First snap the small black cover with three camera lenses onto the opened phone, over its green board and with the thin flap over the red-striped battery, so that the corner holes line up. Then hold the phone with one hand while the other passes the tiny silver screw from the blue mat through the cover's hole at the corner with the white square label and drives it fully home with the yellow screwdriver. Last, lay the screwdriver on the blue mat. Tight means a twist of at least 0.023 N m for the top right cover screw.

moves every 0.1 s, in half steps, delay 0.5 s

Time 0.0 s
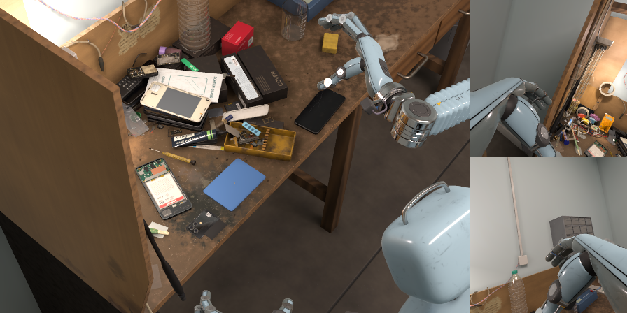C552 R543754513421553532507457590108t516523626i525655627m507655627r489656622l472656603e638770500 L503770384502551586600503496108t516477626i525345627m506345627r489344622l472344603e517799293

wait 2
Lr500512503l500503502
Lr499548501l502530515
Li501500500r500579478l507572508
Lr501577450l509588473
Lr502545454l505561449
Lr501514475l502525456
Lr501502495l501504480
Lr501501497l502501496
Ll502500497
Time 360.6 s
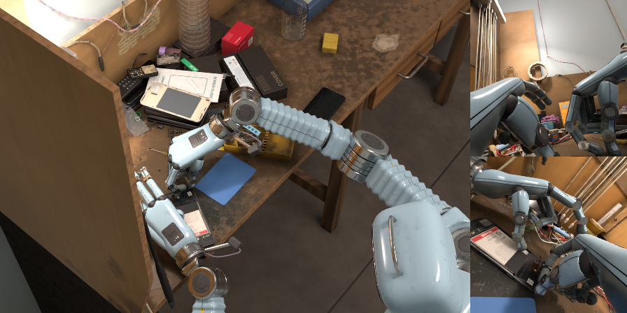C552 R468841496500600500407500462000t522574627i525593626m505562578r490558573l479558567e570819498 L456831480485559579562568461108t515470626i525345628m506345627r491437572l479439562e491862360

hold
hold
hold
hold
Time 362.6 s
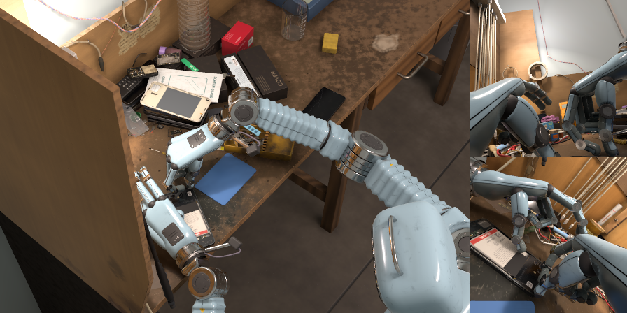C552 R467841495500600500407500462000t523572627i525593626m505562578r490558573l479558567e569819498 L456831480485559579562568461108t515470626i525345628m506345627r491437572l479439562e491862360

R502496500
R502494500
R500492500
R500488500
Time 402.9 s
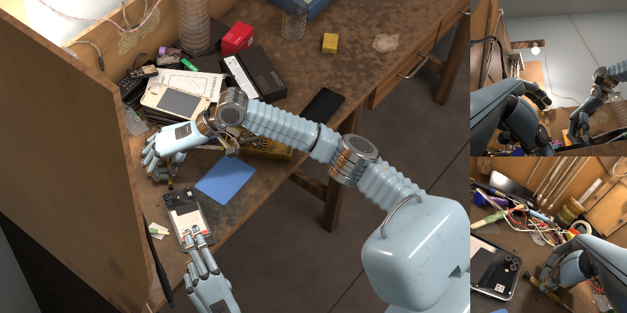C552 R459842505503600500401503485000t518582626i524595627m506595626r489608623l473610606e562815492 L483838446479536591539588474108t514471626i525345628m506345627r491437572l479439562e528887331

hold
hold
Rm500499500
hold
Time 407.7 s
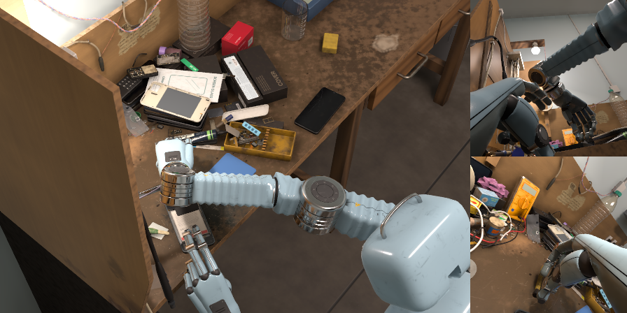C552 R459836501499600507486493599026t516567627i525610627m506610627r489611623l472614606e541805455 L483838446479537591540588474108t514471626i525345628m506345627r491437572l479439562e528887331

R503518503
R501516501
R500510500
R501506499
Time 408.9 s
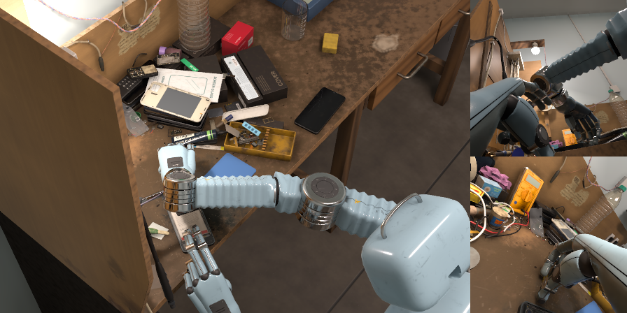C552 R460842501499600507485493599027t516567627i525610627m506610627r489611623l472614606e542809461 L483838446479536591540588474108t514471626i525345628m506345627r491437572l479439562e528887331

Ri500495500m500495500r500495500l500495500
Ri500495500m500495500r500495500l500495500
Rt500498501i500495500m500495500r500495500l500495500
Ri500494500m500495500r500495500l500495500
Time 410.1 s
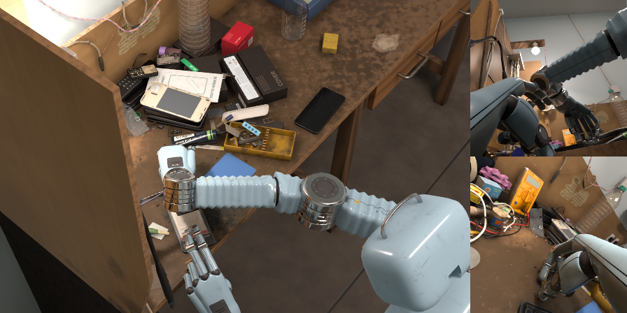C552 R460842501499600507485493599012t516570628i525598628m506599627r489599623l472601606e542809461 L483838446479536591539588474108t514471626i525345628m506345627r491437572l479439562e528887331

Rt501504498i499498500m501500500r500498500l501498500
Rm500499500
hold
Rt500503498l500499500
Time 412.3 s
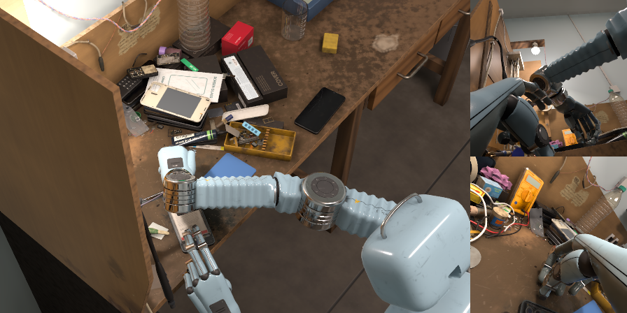C552 R460842501499600507485493599008t516572625i525596628m506597627r489591623l472594606e542809461 L483838446479536591539588474108t514471626i525345628m506345627r491437572l479439562e528887331

hold
hold
hold
hold
Rt500500501
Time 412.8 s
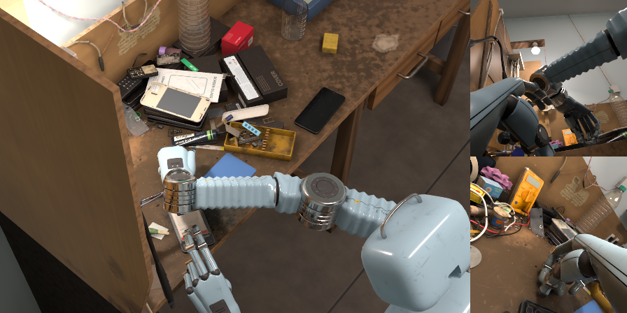C552 R460842501499600507485493599003t517575625i524594627m506595627r489591623l472594606e542809461 L483838446479536591540588474108t514471626i525345628m506345627r491437572l479439562e528887331

hold
Rm500501500
Ri500499500
hold
R500496500t500499500
R500492500
R501488499i500500499
R503486500r500503500l500503500
R501486501i500501500
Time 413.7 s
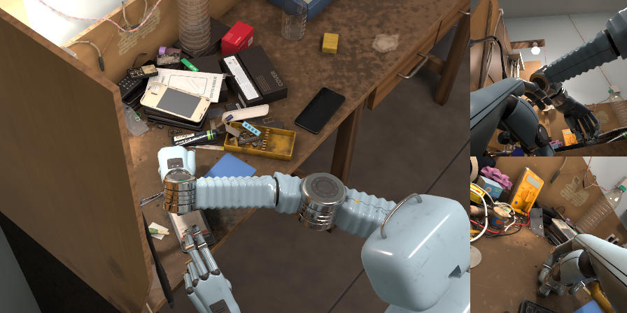C552 R460842501499600507485493599003t517575626i524594627m506596627r489591623l472594606e542809461 L483838446479536591540588474108t514471626i525345628m506345627r491437572l479439562e528887331

R500490500
R500494497i500500501
hold
hold
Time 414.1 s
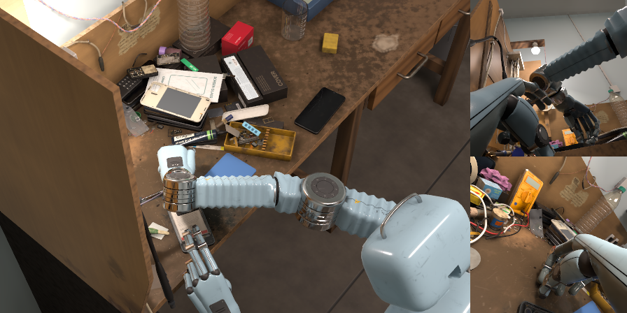C552 R460841501499600507485493599004t517574626i525593627m506596627r489591623l472594606e542808461 L483838446479536591540588474108t514471626i525345628m506345627r491437572l479439562e528887331

hold
hold
hold
hold
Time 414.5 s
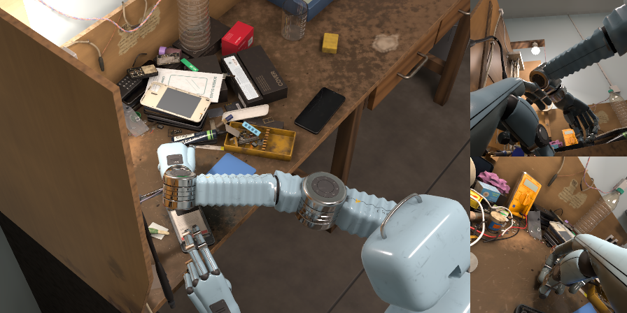C552 R460839501499600506485493599005t517574626i525594627m506596627r489594623l472596606e542807460 L483838446479536591540588474108t514471626i525345628m506345627r491437572l479439562e528887331

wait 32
R504498496500498500500
R507498490500496500500e511496528
R510498482500492500500
R515498475500490500500
R516498471500490500500
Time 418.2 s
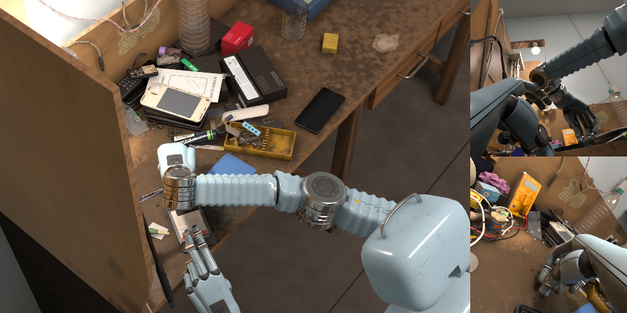C552 R460839501499600507485493599004t517574626i525594627m506596627r489594623l472596606e542807460 L483838446479537591540588474108t514471626i525345628m506345627r491437572l479439562e528887331

R515500472500490500500
R513502476
R512502480497496500500
R506504486m501497500
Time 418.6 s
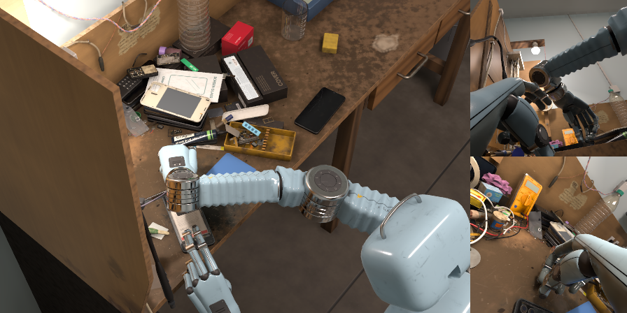C552 R461839498499600507482493598004t517574626i525594627m506596627r489594623l472596606e544807466 L483838446479537591540588474108t514471626i525345628m506345627r491437572l479439562e527887331

R503506492
R501508496t500500501
R501508499m500499501
hold
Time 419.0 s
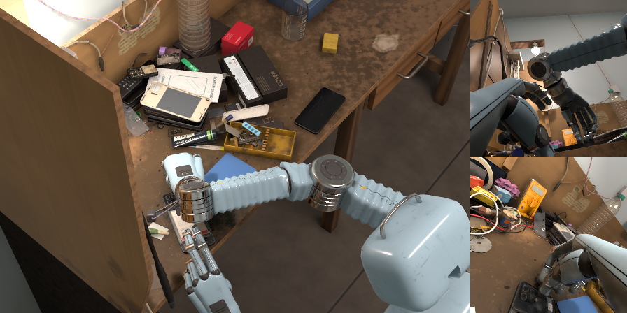C552 R465839493498600508476492597004t517574626i525594627m506596627r489594623l472596606e547809472 L483838446479536591539588474108t514471626i525345628m506345627r491437572l479439562e527887331

R501508499
Rt500498501
Ri500499500
Rt500498500
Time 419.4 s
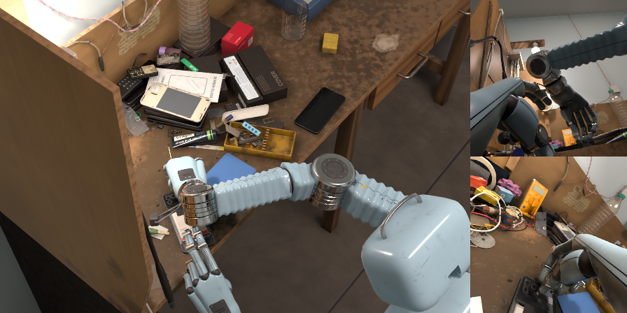C552 R465839490497600507475493596003t517574626i525594627m507594626r489594623l472596606e548809473 L483838446479536591539588474108t514471626i525345628m506345627r491437572l479439562e527887331

Rt500499500
hold
hold
hold
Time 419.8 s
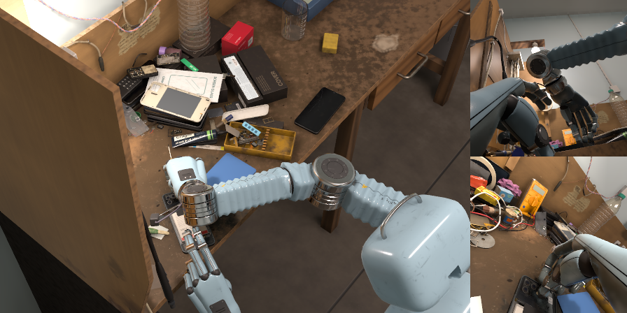C552 R465839490497600507475493596003t516574627i525594627m507593626r489594623l472596606e548809473 L483838446479536591540588474108t514471626i525345628m506345627r491437572l479439562e527887331

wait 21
Rm500500501
hold
hold
hold
hold
hold
hold
hold
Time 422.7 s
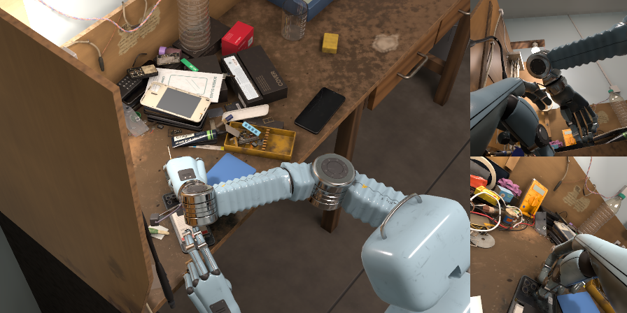C552 R465839490497600507475493596004t516572627i525593627m507593626r489594623l472596606e548809473 L483838446479536591539588474108t514471626i525345628m506345627r491437572l479439562e527887331

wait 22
R500506500
R500504500
R499500499
R500494497i500499500
R501486499
R500480500t500501501m500499500
R500484500t500499501i500501501m500501500
Rt500501499m500501500
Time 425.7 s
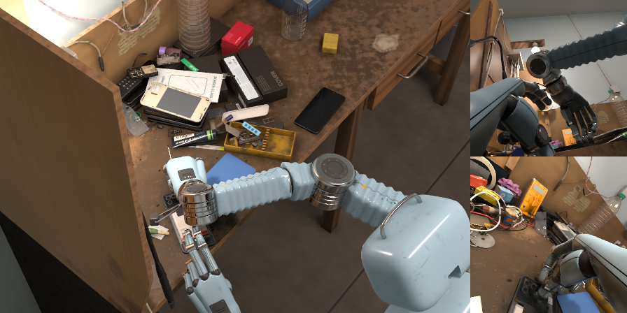C552 R465839491498600506475493596004t516572627i525593627m507593627r489594623l472596606e548809473 L483838446479536591540588474108t514471626i525345628m506345627r491437572l479439562e527887331

Rt500506498m500501500
Rt500509498
R501496501500494500500t499503500i500503500m500502500r500503500l500503500
R500494503500488500500t500497501i500509500m500509500r500509500l500509500
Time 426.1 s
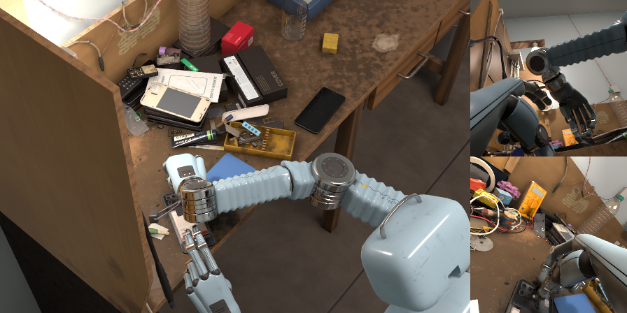C552 R465836490498600506474493596003t516573628i525592627m507593627r489594623l472596606e548807473 L483838446479536591539588474108t514471626i525345628m506345627r491437572l479439562e527887331

R500494506500480500500t500491502i500513500m500513500r500513500l500511501
R498494507499472499500t500494501i500511500m500511500r500511500l500511500
R498496510499466499500t500497500l500507500
R500498508499466499500l500504499
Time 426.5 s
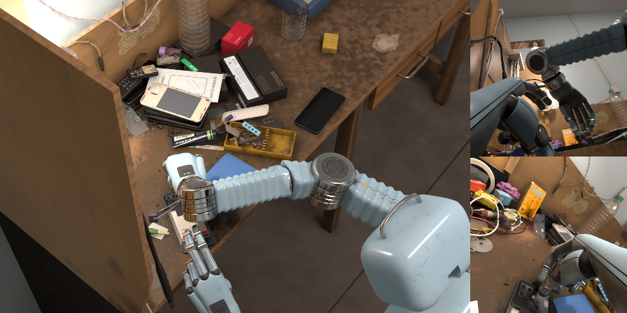C552 R465836490498600506474493596000t516579626i525593628m507594627r489594623l472597606e548807473 L483838446479536591540588474108t514471626i525345628m506345627r491437572l479439562e527887331

R500498506499466499500m500501500r500501500
R500500506499466499500t500497501
R500500508499466499500t500497501
R500502508499466499500t500498501
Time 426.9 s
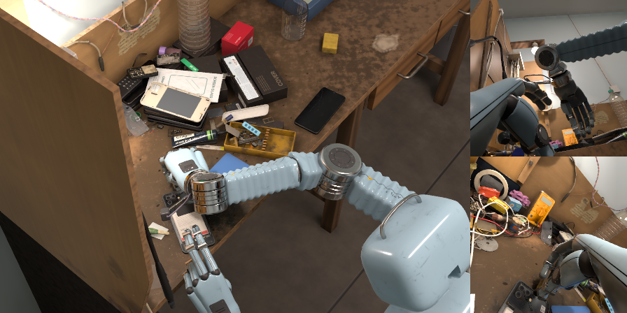C552 R465835491498600506457494590018t516572628i525606628m507606627r489607623l472609607e552807479 L483838446479536591539588474108t514471626i525345628m506345627r491437572l479439562e527887331

R500500506497466500500t500500499e533502532
R500500506497466500500
R500500508499466499500
R500502508499466499500
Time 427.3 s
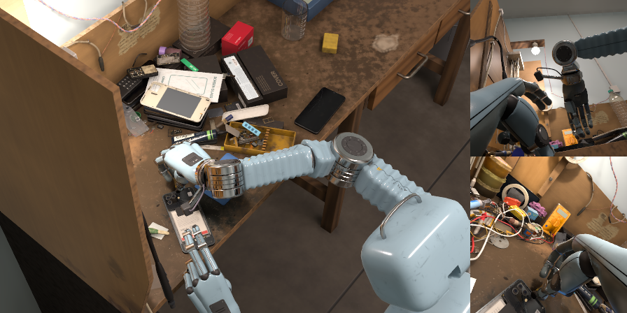C552 R465835493498600505435495576020t516571628i525607628m507608627r489608623l472611606e559809488 L483838446479536591539588474108t514471626i525345628m506345627r491437572l479439562e527887331

R498500507499466499500
R500500506499466499500t500500501
R500500508497468500500
R500500508499468501500
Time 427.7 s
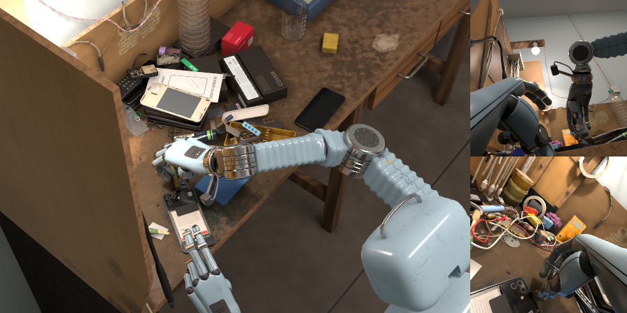C552 R464835494498600503417496556020t516571627i525607628m507608627r489608623l472611606e566810495 L483838446479536591539588474108t514471626i525345628m506345627r491437572l479439562e527887331

R500500506500466500500
R500500506499466499500
R498500507499466499500
R498500507499466499500
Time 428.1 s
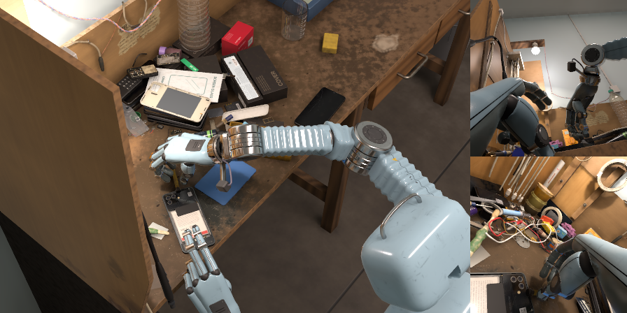C552 R464835496499600502405498532021t516570628i525607628m507608627r489608623l472611606e571812499 L483838446479537591540588474108t514471626i525345628m506345627r491437572l479439562e527887331

R498502507499466499500
R500500506500468500500
R500500506500476500500
R500500503500484500500
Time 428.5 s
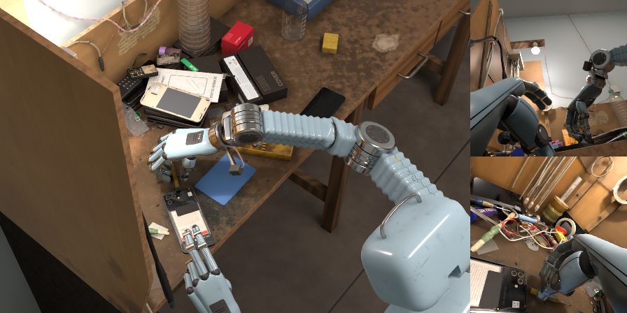C552 R464835497499600501400499506021t516570628i525607628m507608627r489608623l472611606e573814500 L483838446479537591540588474108t514471626i525345628m506345627r491437572l479439562e527887331

R500500500500492500500
hold
hold
R500504500
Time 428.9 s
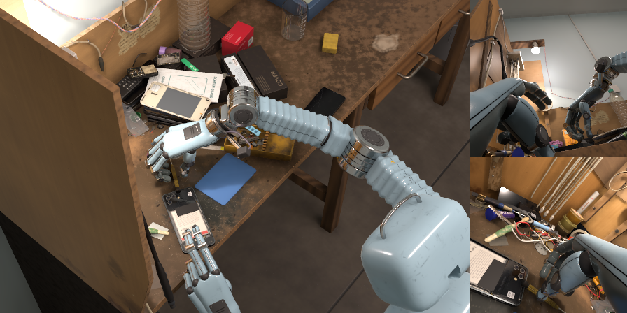C552 R464836499500600500402500482021t516570628i525607628m507608627r489608623l472611606e569815498 L483838446479537591540588474108t514471626i525345628m506345627r491437572l479439562e527887331

R501512501
R501518501
R500520500
R500520500
R500516500
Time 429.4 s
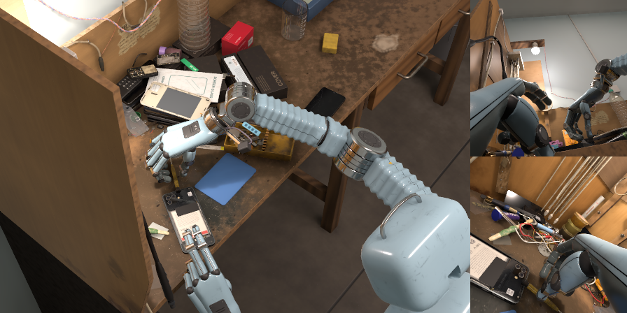C552 R463836499500600499403500476021t516570628i525607628m507608627r489608623l472611606e567815496 L483838446479537591540588474108t514471626i525345628m506345627r491437572l479439562e527887331

R500508500
R501504499
hold
hold
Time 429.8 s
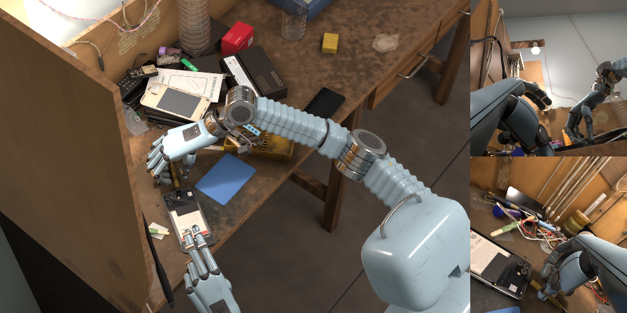C552 R463839499500600500403500476021t516570628i525607628m507608627r489608623l472611606e568817497 L483838446479537591540588474108t514471626i525345628m506345627r491437572l479439562e527887331

R500500500
hold
hold
hold
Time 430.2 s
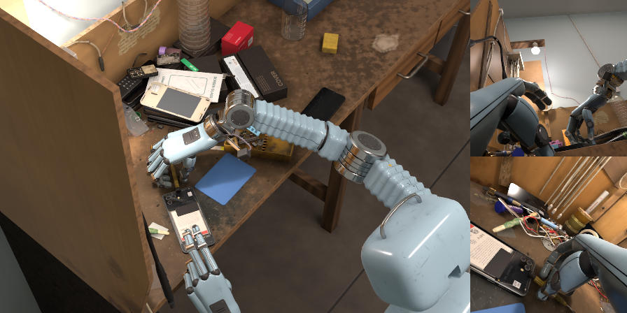C552 R463842499500600500403500476021t516570628i525607628m507608627r489608623l472611606e568818497 L483838446479537591540588474108t514471626i525345628m506345627r491437572l479439562e527887331

R501500499
hold
R500500500
R500500500
hold
Rt500503499i500493500m500493500
Rt501505499i500492500
Rt501505499m500493500
Rt501505499i500496500m500496500
Rt501505499
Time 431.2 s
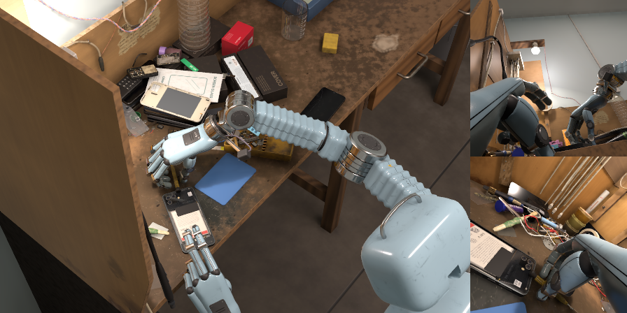C552 R463842499500600500403500476021t516570628i525607628m507608627r489608623l472611606e568819497 L483838446479537591540588474108t514471626i525345628m506345627r491437572l479439562e527887331

hold
Ri500499499
Ri499498498m500499499
Rt500504499m499498499
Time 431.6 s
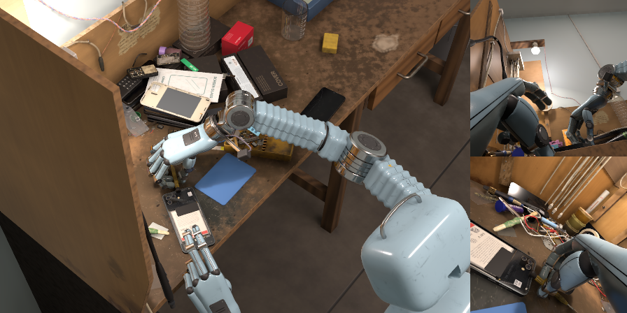C552 R463843499500600500403500476009t517575627i525600628m507600627r489608623l472611606e568819497 L483838446479537591540588474108t514471626i525345628m506345627r491437572l479439562e527887331

Rt501505498i499497498
Rt501507498m499497499
Rt502509497i500497500
hold
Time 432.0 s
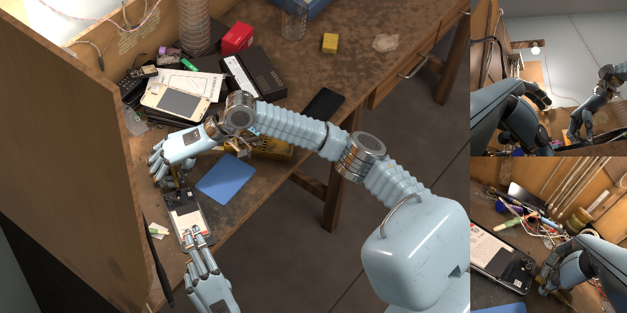C552 R463843499500600500403500476005t517577627i525599628m507599628r489608623l472611606e568819497 L483838446479537591540588474108t514471626i525345628m506345627r491437572l479439562e527887331

Rt501505498i500493499m501494498
Ri499491498m501492498
Ri499491497m501492497
Ri498491497m500491496
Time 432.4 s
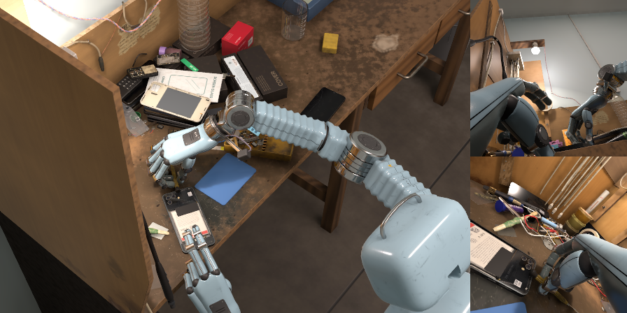C552 R463843499500600500403500476004t517579627i525599626m506599627r489608623l472611606e568819497 L483838446479537591540588474108t514471626i525345628m506345627r491437572l479439562e527887331

Rt501506499i498491497m499491496
hold
hold
hold
